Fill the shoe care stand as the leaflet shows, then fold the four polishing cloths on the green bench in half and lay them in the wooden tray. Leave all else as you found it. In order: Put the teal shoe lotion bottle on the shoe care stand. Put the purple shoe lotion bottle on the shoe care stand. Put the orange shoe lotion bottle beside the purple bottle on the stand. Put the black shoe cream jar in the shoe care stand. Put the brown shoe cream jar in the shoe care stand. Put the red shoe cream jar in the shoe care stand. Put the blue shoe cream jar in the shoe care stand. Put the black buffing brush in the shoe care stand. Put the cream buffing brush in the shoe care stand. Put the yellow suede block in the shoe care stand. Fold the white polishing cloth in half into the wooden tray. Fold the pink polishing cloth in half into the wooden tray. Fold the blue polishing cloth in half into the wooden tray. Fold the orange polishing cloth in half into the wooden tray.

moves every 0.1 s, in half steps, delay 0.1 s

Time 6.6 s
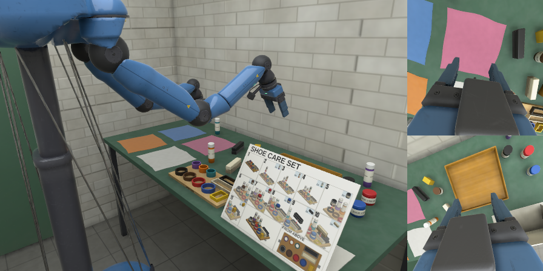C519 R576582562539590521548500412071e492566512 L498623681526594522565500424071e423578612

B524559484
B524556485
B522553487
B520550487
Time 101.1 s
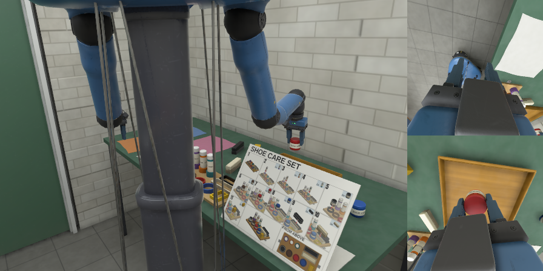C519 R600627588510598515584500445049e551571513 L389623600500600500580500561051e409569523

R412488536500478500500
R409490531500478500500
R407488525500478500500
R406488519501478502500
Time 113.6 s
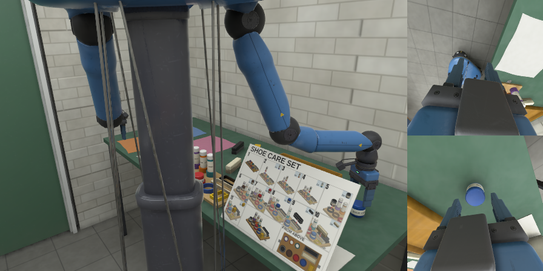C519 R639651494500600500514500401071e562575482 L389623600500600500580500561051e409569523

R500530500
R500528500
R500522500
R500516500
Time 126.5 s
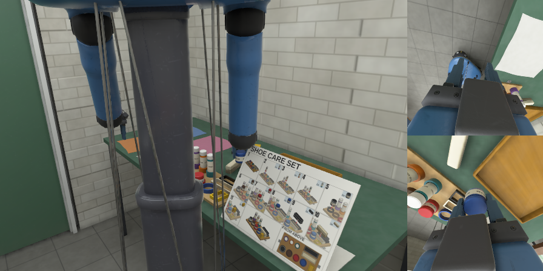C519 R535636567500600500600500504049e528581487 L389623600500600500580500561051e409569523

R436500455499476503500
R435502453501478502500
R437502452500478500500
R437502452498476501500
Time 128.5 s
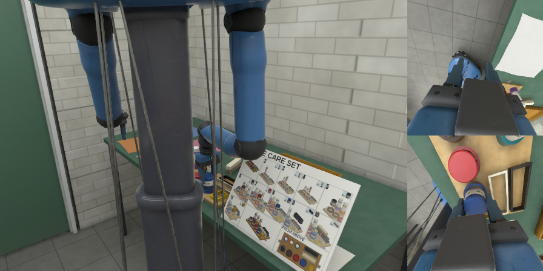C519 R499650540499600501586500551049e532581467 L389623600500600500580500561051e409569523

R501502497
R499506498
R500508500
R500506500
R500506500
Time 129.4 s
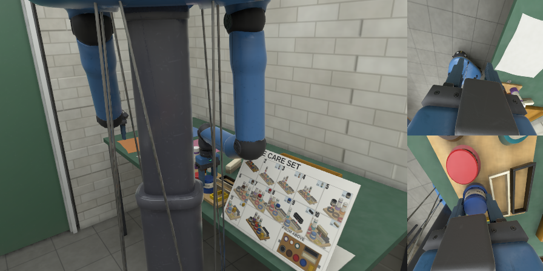C519 R499653540500600501586500551049e532581468 L389623600500600500580500561051e409569523

R500506500
R500512500
R500514500
R502512499
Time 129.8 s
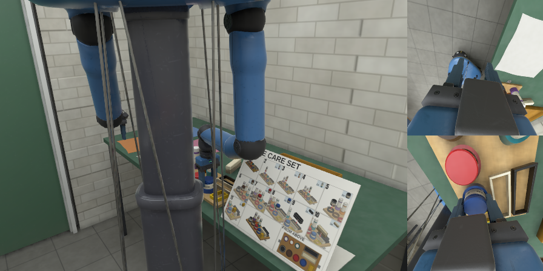C519 R499655540500600501586500551049e532581468 L389623600500600500580500561051e409569523

R500506500
hold
hold
R500502500500500500515
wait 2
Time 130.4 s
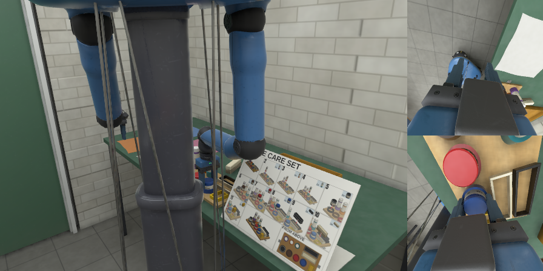C519 R499656540500600500586500551049e532581469 L389623600500600500580500561051e409569523

hold
hold
hold
hold
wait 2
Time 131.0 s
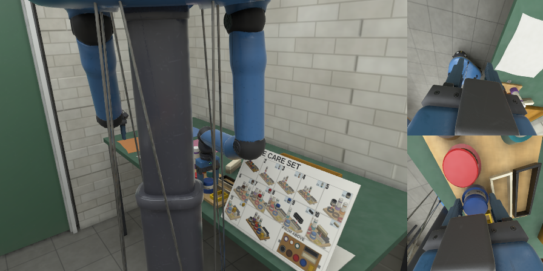C519 R499656540500600500586500551064e532581469 L389623600500600500580500561051e409569523

hold
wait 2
R500490500
R500478500
R500462500
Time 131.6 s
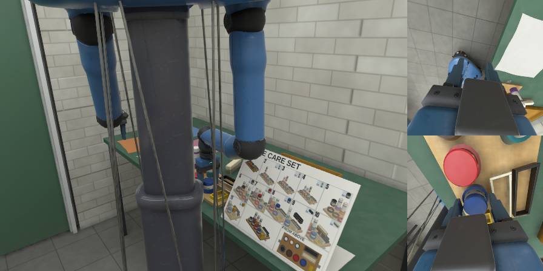C519 R499654540500600501586500551064e532581468 L389623600500600500580500561051e409569523

R501448497
R501440497
R500436500
R501432506
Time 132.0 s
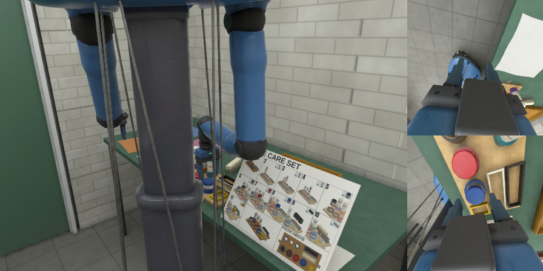C519 R499643540500600501586500551064e532581467 L389623600500600500580500561051e409569523

R505434511
R513440528500504500500
R519450545501508502500
R529460565503512501500
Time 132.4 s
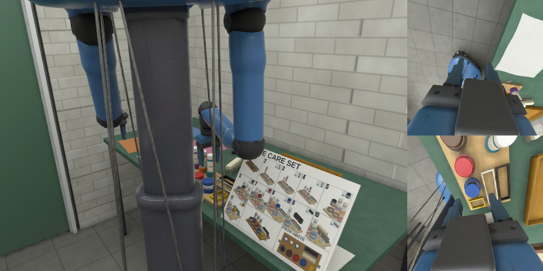C519 R502628546499600501588500548064e530581471 L389623600500600500580500561051e409569523

R534470578504514500500
R538474583506514501500
R538476583504516502500
R536476584506516501500
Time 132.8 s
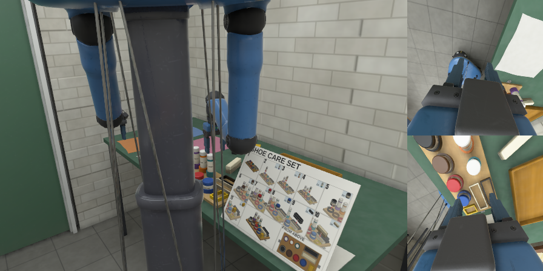C519 R510622563498600504593501538064e526581484 L389623600500600500580500561051e409569523

R536476584506514501500
R536474584506514501500
R534474585504514500500
R530474585504514500500
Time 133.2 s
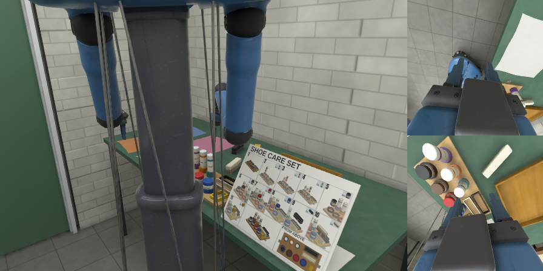C519 R518616582497600508596500527064e526578500 L389623600500600500580500561051e409569523

R528474586506514501500
R526472587506514501500
R524472587504514500500
R521472586504514500500
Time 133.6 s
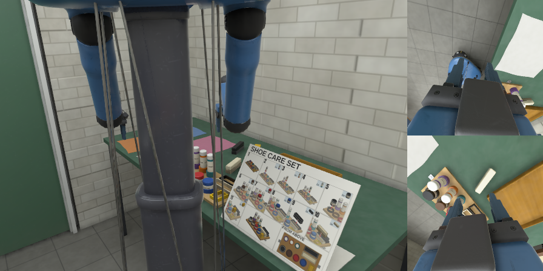C519 R523611601498599511599500517064e527572517 L389623600500600500580500561051e409569523

R522472588506514501500
R519472587506514501500
R516472586506514499500
R516474582506512499500
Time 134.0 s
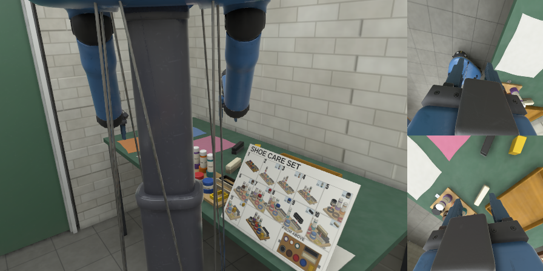C519 R528605621499599515600500506064e528562534 L389623600500600500580500561051e409569523

R513476574504512500500
R510480557503510501500
R508484542503506501500
R504492526503504501500
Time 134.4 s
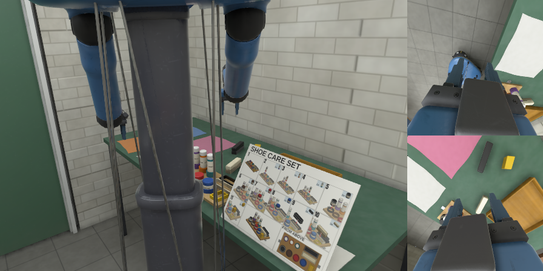C519 R530601633500599516600500499064e529553543 L389623600500600500580500561051e409569523

R503496512
hold
R500498500
hold
hold
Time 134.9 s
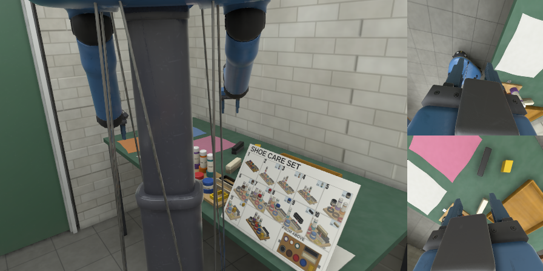C519 R531600636500598517600500498064e529550546 L389623600500600500580500561051e409569523

hold
B501502496
B502504488
B503507480
B504510473
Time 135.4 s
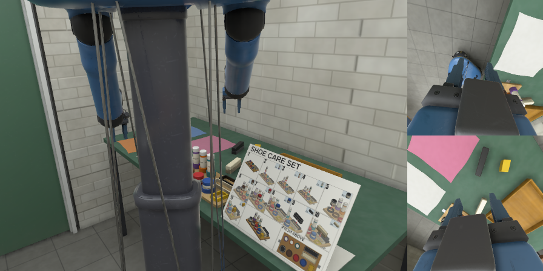C519 R535600635501598517600500495064e530550545 L392623604500600500582500558051e409569526

B506513465
B507515457
B508517450
B509520444
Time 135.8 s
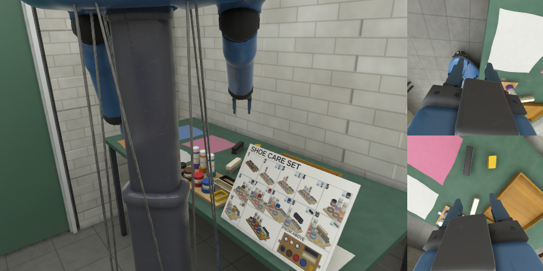C519 R551600628503598517598500482064e535550540 L405623616500600500588500547051e412569537

B511522438
B512523432
B512524428
B513526426
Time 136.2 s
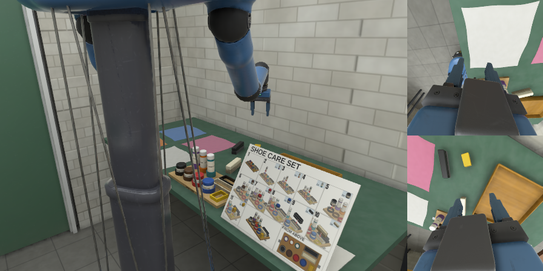C519 R574600615506598516593500462064e540550531 L429623632500600500596500528051e419569553

B514527422
B514528420
B514528419
B514528419
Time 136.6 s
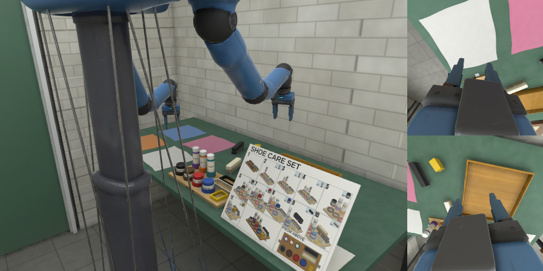C519 R597600593510598514581500441064e544550520 L461623645500600500600500504051e432569570

B514528419
B514528420
B514527422
B513525426
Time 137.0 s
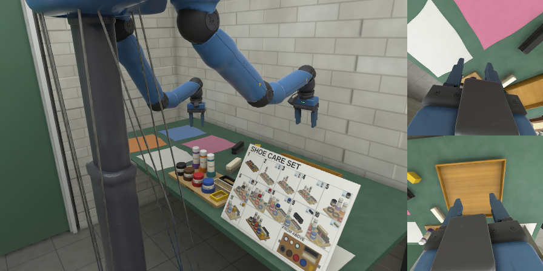C519 R614600565513598511564500423064e545550508 L495623649500600500598500479051e449569584

B512524430
B511523434
B510521439
B509519445
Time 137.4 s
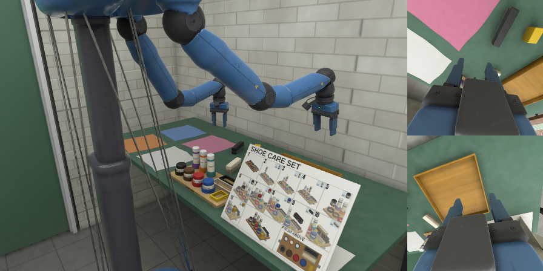C519 R624600540515598509547500412064e544550498 L524623646500600500592500460051e465569592

B508517452
B507515459
B505512466
B504509473
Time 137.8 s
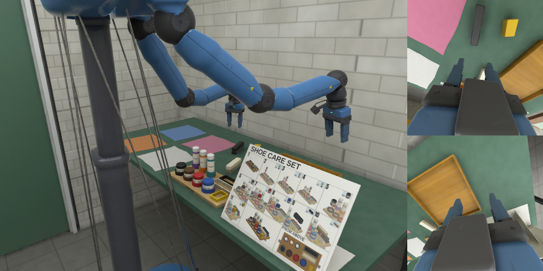C519 R626600525516598507536500407064e543550493 L540623642500600500586500449051e474569595

B503506482
B502504490
hold
hold
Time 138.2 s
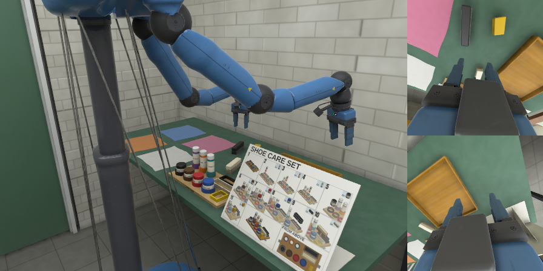C519 R627600518516598506532500405064e542550490 L546623640500600500584500445051e480569596

hold
hold
hold
R500508500e500508500 L500508500e500508500
R500522500e500522500 L500522500e500522500
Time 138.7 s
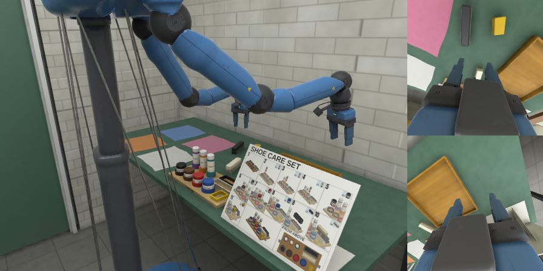C519 R627600518516598506532500405064e542550490 L546623640500600500584500445051e480570596

R500536500e500536500 L500536500e500536500
R500548500e500542500 L500546500e500542500
R500552500e500544500 L500552500e500542500
R500546500e500542500 L500548500e500542500
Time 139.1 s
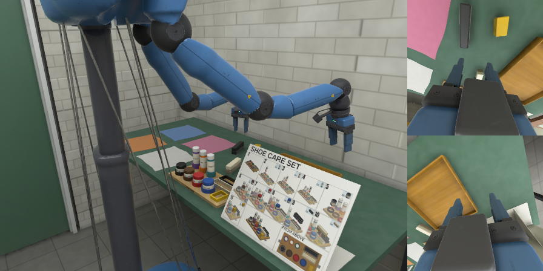C519 R627610518516598506532500405064e542559490 L546632640500600500584500445051e480578596

R500540500e500542500 L500542500e500542500
R498538500e500542500 L500538500e500542500
R498538498e500542500 L498538500e500542500
R500534498e500540500 L498532500e500542500
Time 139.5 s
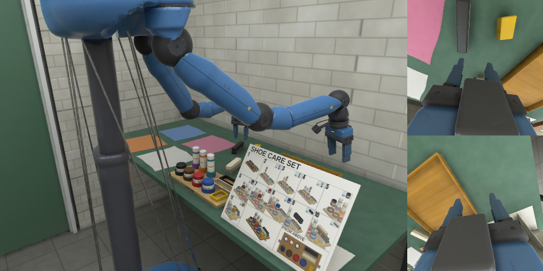C519 R627618518516598506532500405064e542566490 L546641640500600500584500445051e480585596

R500520500e502532500 L500520498e500532500
hold
hold
L498498500
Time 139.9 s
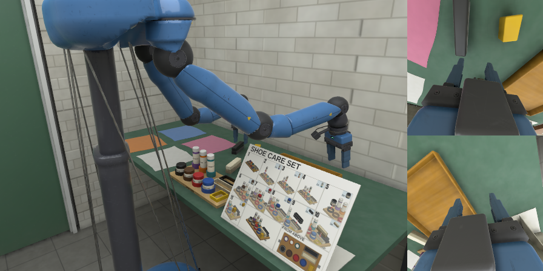C519 R627623518516598506532500405064e542573490 L546646640500600500584500445051e480592596

hold
hold
E508500
E532500
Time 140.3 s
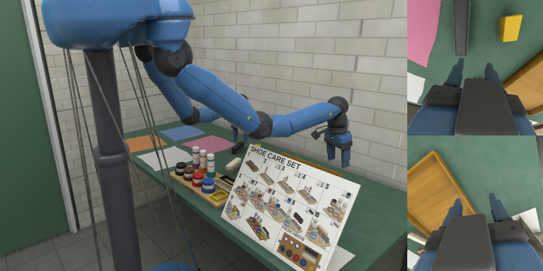C519 R627623518516598506532500405064e542572490 L546645640500600500584500445051e480592596

E565500
E595500
E611500
E607500
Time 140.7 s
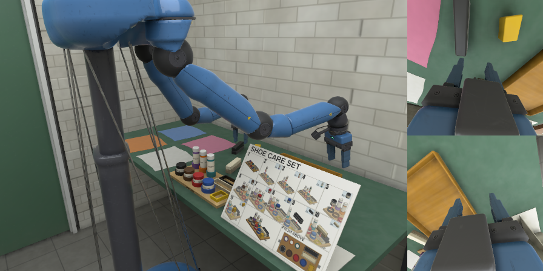C519 R627623518516598506532500405064e542572490 L546645640500600500584500445051e480592596

E584500
E550500
hold
hold
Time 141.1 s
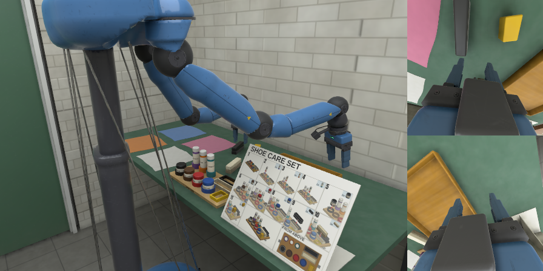C519 R627623518516598506532500405064e542572490 L546645640500600500584500445051e480592596

hold
hold
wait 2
L498500508
L499500517500498500500
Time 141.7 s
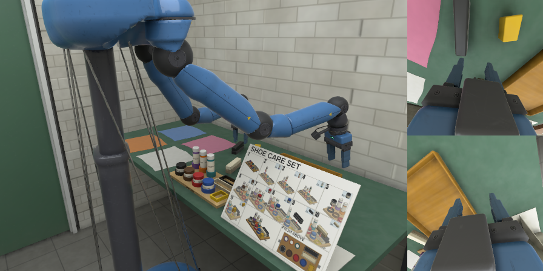C519 R627623518516598506532500405064e542572490 L546645640500600500584500445051e480591596

L497500530500496500500
L496502538500496500500
L495502544500496500500
L495502544500496500500
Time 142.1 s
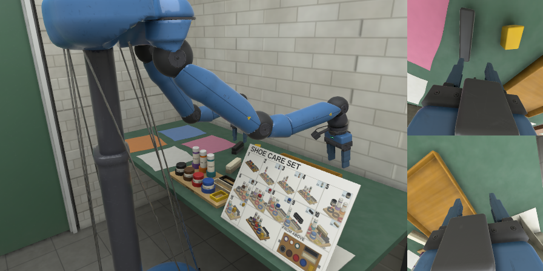C519 R627623518516598506532500405064e542572490 L545646647500600500585500447051e482589601

L494502541500496500500
L496500538502496501500
L498500528502496501500
L499500517
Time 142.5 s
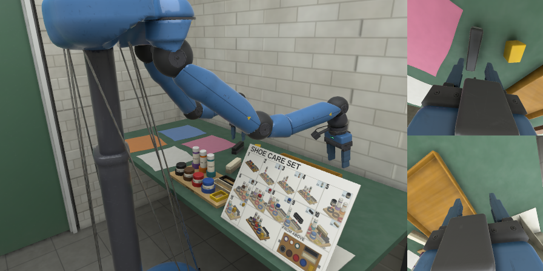C519 R627623518516598506532500405064e542572490 L545646656500600500587500450051e484586605

L498500508
hold
hold
hold
hold
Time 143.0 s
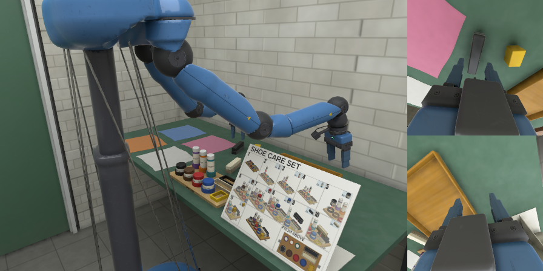C519 R627623518516598506532500405064e542572490 L544646657500600500587500451051e484585606

hold
L499500497
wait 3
L500506500
L500516500
